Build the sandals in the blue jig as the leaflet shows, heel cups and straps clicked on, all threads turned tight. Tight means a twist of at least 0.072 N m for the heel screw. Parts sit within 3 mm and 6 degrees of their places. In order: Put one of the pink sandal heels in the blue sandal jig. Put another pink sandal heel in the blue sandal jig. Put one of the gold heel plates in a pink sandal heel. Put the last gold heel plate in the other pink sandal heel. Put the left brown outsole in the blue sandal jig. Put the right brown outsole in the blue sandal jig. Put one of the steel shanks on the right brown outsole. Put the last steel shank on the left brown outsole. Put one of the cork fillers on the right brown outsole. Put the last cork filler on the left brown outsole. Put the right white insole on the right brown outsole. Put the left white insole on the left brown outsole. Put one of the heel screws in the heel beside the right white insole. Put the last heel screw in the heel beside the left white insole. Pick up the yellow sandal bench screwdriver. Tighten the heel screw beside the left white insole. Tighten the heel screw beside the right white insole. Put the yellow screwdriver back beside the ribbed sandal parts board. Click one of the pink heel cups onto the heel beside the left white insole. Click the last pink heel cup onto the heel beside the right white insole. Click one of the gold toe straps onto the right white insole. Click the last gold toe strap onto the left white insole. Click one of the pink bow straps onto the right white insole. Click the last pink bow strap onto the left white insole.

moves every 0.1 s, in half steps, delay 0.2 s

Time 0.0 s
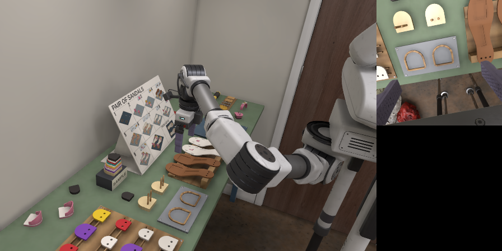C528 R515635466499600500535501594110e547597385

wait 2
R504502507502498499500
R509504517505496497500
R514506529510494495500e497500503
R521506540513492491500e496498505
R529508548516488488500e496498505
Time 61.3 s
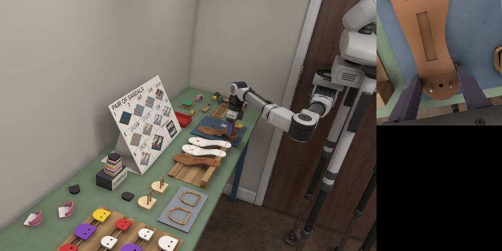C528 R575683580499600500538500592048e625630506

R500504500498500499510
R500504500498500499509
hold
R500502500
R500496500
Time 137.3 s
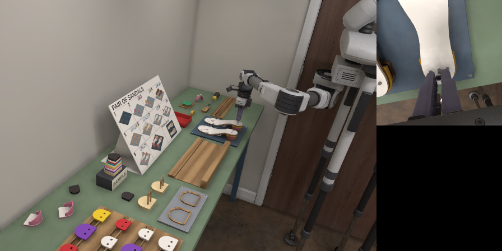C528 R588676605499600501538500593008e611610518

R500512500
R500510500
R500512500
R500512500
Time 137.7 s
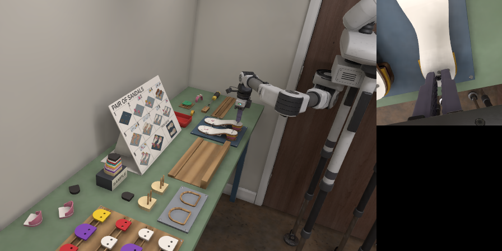C528 R588678605499600502538499593008e612612518

R502510501
R502506501
R500500500
hold
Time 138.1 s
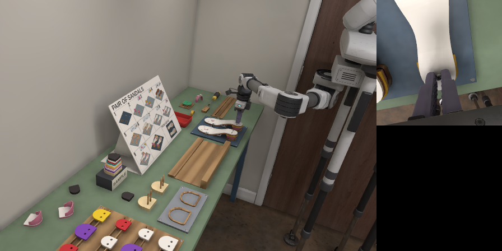C528 R588680605499600501538499593008e611613518

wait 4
R499500502500500500514
hold
hold
hold
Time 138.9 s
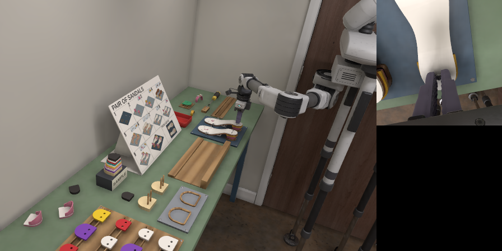C528 R588680605499600501538499593008e611613518

hold
hold
hold
R500490500
R499480502
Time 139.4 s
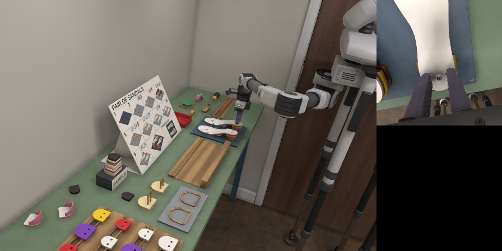C528 R588680606499600502538499593022e611613518

R489474517
R476476539
R461486561498502499500
R450496577e442498576
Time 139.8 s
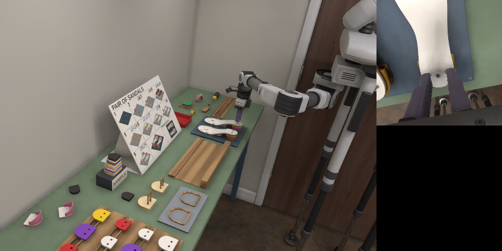C528 R587677607499600502538499593022e610612519

R445500586e443498585
R445502586e449502587
R447502586e455506589
R445502586499500502500e460506590
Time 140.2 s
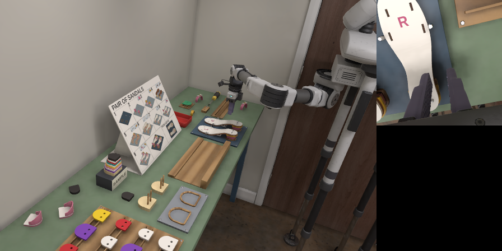C528 R577675622500600501539499592022e599611534

R445502586e466506592
R445502588e473504592
R445504588
R446506584499502502500
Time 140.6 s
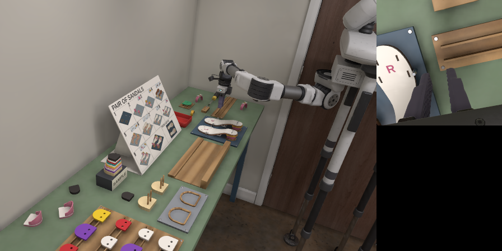C528 R566675640500600500539500592022e590612554

R453516574
R461528559
R477532535
R490526514e499506516
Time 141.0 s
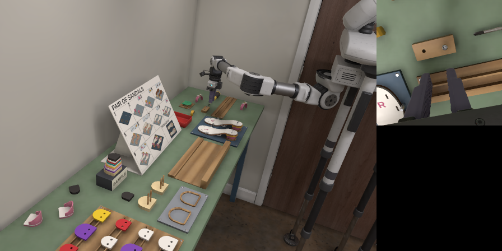C528 R555677658500600500539500592022e586615574

R495514503e501498502
R498506499e501500498
Re499506496
hold
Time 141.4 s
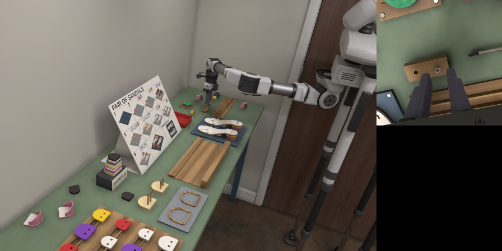C528 R552682663499600500539500592022e586617580

hold
hold
R498506499
R498512499500498500500
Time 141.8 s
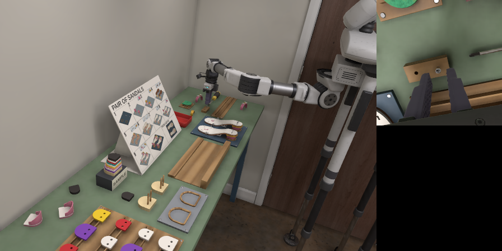C528 R552682663499600500539500592022e586618579

R498518499
R498520499499498502500
R500518500
R500514500
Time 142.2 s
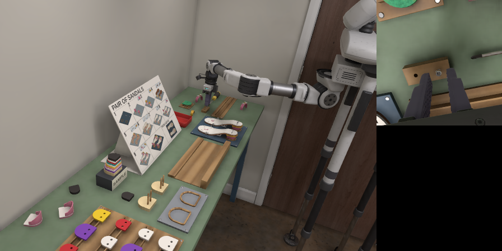C528 R551684662499600500538500592022e586620579

hold
R500502500
hold
hold
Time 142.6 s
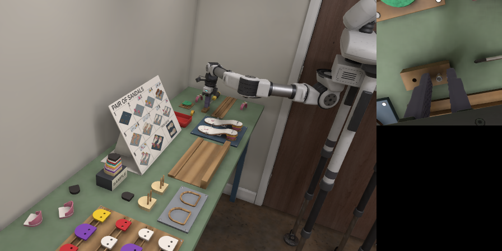C528 R551687662499600500538500593022e586621580

R500500500502500501486
hold
R500500500500500500500
hold
R500498500
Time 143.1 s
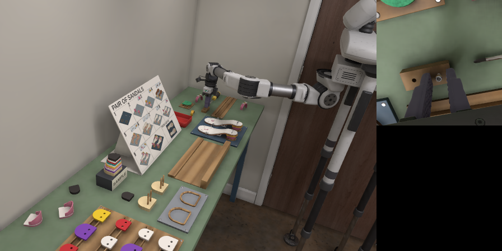C528 R551687662498600501538500593013e586621579

R500488500
R500472500500500500497
R501446498e502466499
R500428492e503458490
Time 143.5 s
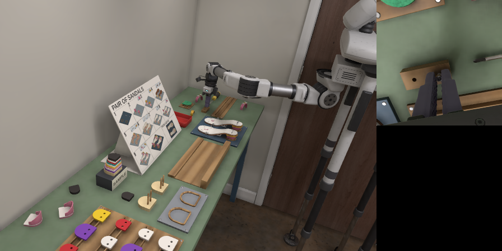C528 R551686662498600501538500593008e586621579

R512432460e505464456
R522450425e509468419
R529476402501500498500e516480398
R533490397e521490396
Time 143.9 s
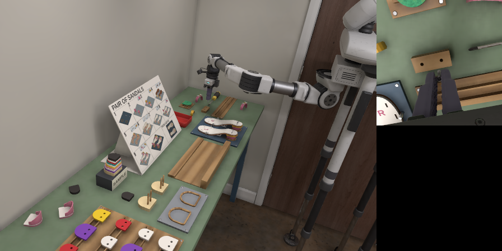C528 R552673659498600501538500592008e586613575

R533498395e527496395
R534500393e535494396
R534502393e544494396
R534502393501500498500
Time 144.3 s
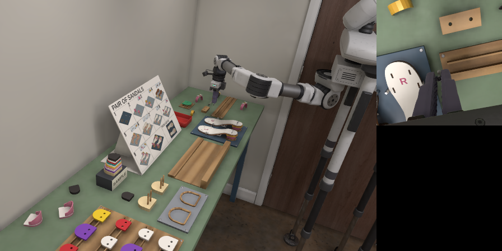C528 R559670638498600501538500592008e591610553

R534500393
R535500396
R535500396e566500413
R533500395e573496417
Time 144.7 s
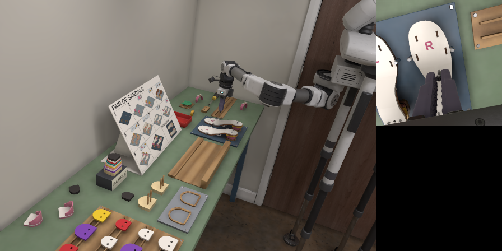C528 R566670615498600501538499592008e601610532

R533502395e580498420
R532504399501500498500e582504428
R527510418
R520518441
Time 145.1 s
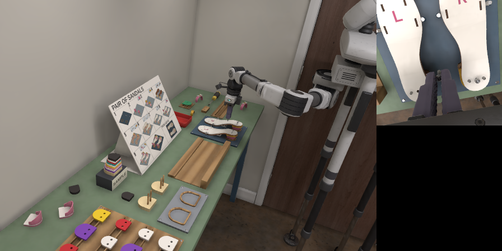C528 R574671593498600501538500592008e617610513

R509524469
R503522490
R500516500
R499508502
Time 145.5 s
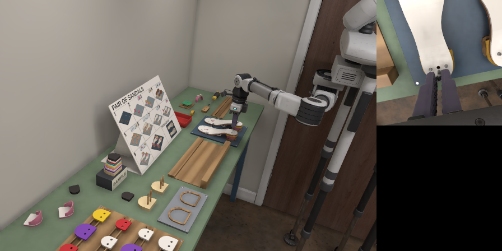C528 R578674580499600501538499592008e628613504

hold
hold
R499502498
R499502498501500498500
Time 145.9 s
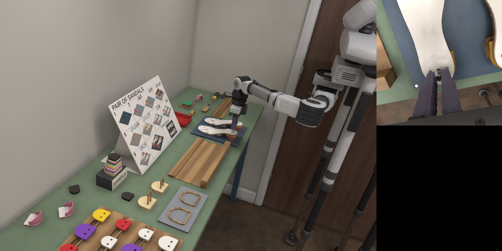C528 R578676580499600501538499592008e628614504

hold
hold
hold
R502502501
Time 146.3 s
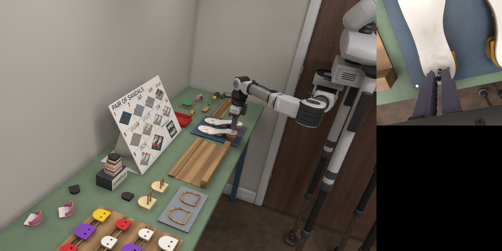C528 R578676580500600501538499592008e628614504

R502508501
R501512502502502501500
R499512502
R500512500
R500512500
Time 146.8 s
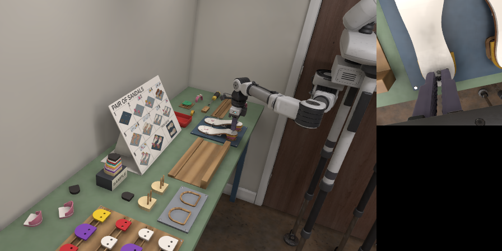C528 R578678580500600502539498592008e628615504

R500512500
R500508500
R500500500
hold
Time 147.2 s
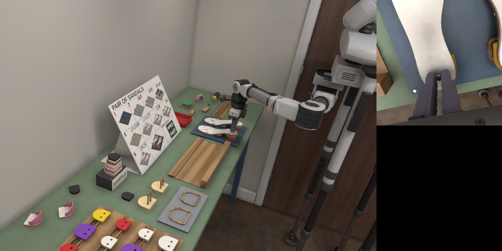C528 R578680580500600502539498592008e628617504

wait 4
R500500500500500500540
R500500500500500500540
R500500500500500500540
R500500500500500500540
R500500500500500500537
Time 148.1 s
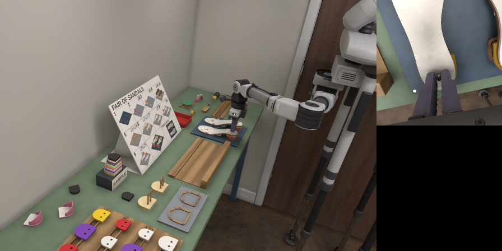C528 R578680580500600502539498592008e628617504

hold
hold
hold
hold
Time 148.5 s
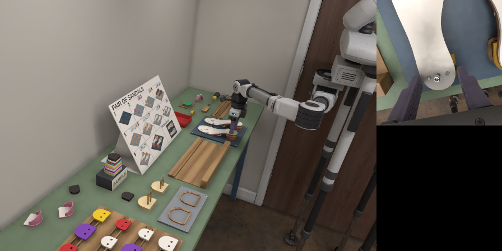C528 R578680580500600502539498592049e628617504

R501490498
R500480500
R499476510500508500500
R498478527500516500500
R497484553500522500500
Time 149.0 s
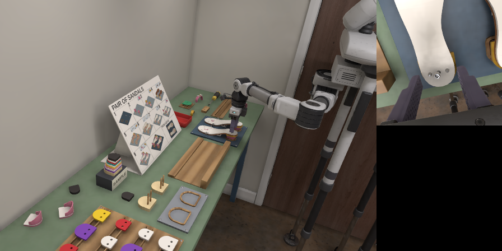C528 R578677581500600502541498591049e628615504

R495494578500524500500e437492550
R496500597498526499500
R496500603498528499500
R496500605500532500500
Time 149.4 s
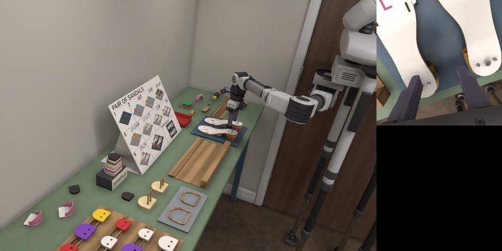C528 R577675593500600502554498584049e620614510

R496502605500534500500e432502580
R496502605499534502500e437498586
R496500605499534502500e444496590
R496500605502536501500e450504590
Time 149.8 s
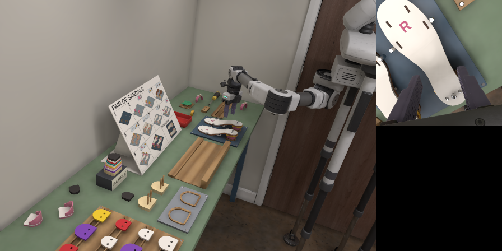C528 R576675615501600501572499569049e604615527

R496502605502536501500e456506591
R496500605499534502500e461502595
R496502605499534502500e468504601
R494502605500536500500e475506599
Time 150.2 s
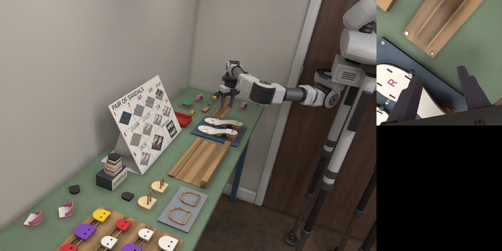C528 R575675638500600501588499548049e593615546

R494502605500536500500e481506599
R496500605499534502500e487502605
R496502603501534502500e494502605
R496500603502534501500e500502604
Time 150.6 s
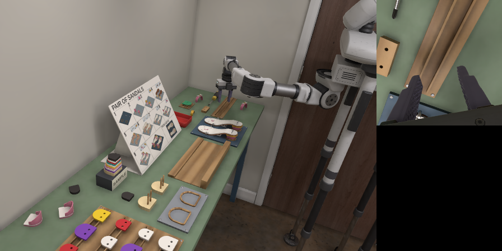C528 R574675660500600500597500524049e587616569

R494500605502534501500
R496502605499536502500
R496502605499534502500
R496500605501532502500e529502607
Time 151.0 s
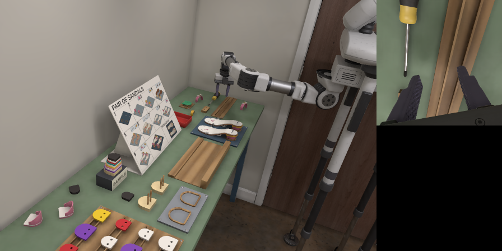C528 R573675683500600500600500499049e587616591

R494502603502530501500e537502607
R495506594502528501500
R494514582501528502500
R494516555501522502500
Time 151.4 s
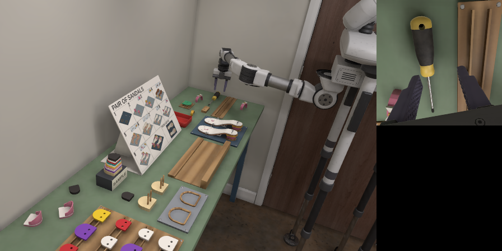C528 R572675705500600500597500475049e593618615

R496516528499514502500
R497512510
R499506504
R499502502502500501500
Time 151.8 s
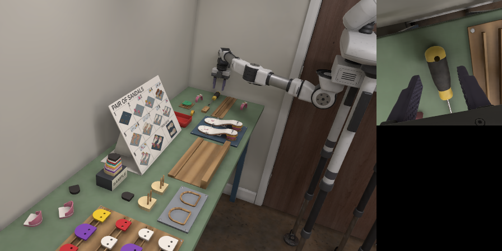C528 R571679715499600500592501462049e600621629

hold
hold
R498508499
R498518499
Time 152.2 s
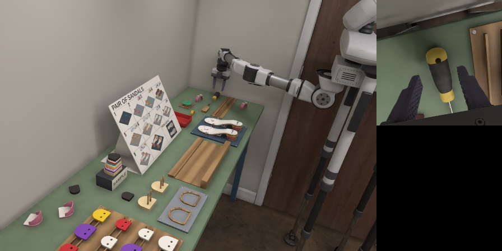C528 R571679715499600501592501462049e600621629

R498530499
R498538499
R500538500
R500532500
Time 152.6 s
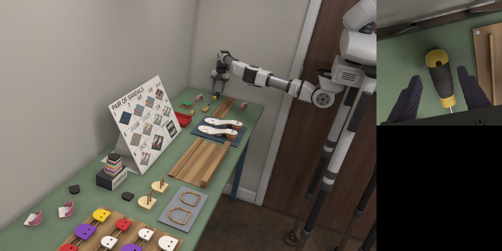C528 R571684715499600501592501462049e600623629

R500520500
R500514500e501502498
R500508500e501496498
hold
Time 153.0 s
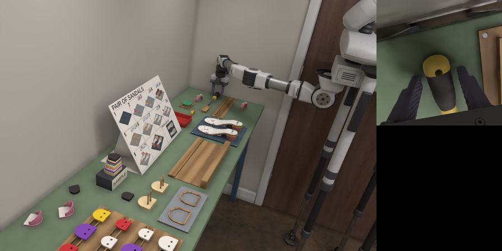C528 R571689715499600501592501462049e600627630

hold
hold
R500500500500500500497
hold
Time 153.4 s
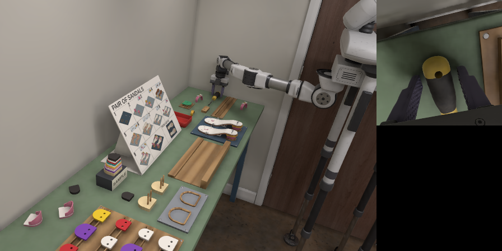C528 R571690715499600501592501462049e600626630

hold
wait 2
R500500500500500500497
hold
R500500500500500500497
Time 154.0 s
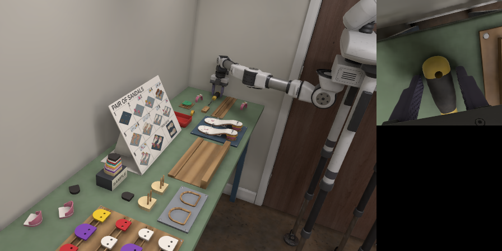C528 R571690715499600501592502462046e600626630

hold
R500500500500500500497
hold
R500500500500500500497
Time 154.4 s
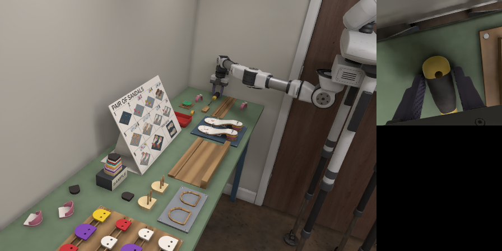C528 R571690715499600501592502462037e600626630

hold
R500500500500500500497
hold
R500500500500500500497
R500498500
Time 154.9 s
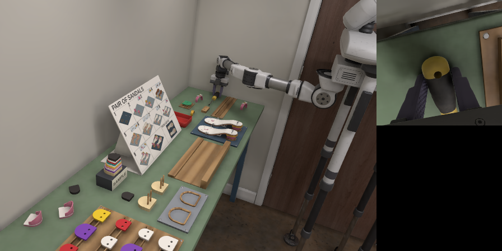C528 R571690715499600501592502462033e600626630

R500488500
R500472500500500500497
R501448498
R501430496501498498500
R503426482510498495500
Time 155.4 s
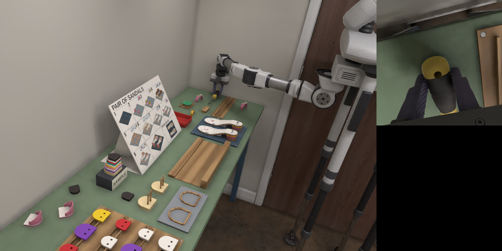C528 R571686715499600501592501462033e600625629

R504434466521498492500e454472415
R506436445529498488500
R510436430531498486500
R512438424534498485500
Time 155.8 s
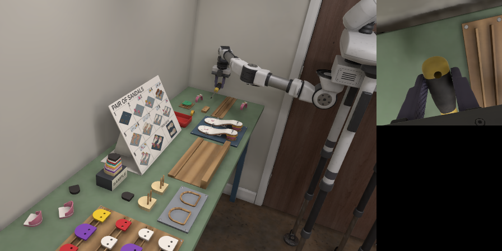C528 R572672710502599511593502463033e595619620

R514444425536498486500
R512448426536498484500e484528364
R512452426536498484500e495532371
R511454428536498486500e507544379
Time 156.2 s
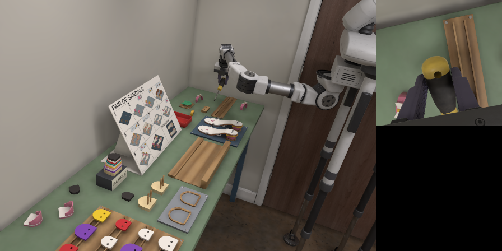C528 R575657692512592538594502465033e586622584

R510456430536498486500e515556388
R510454430536498486500
R511460428536498486500
R511456428536498486500
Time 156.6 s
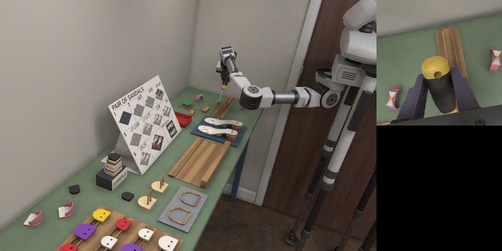C528 R577649679519579558594502467033e587629565

R512462424536498486500
R510466426538498486500e553578426
R509470428537498488500
R509474428535498488500
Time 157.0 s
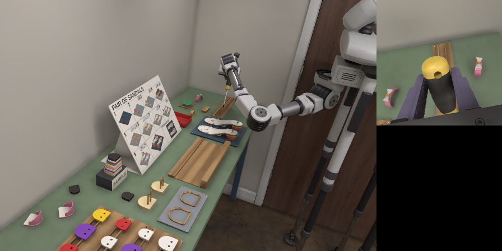C528 R579641663524559577595501469033e595644546

R509476428535498488500
R508482423534498489500e572584467
R511488422534500489500e574580474
R508498431533500489500
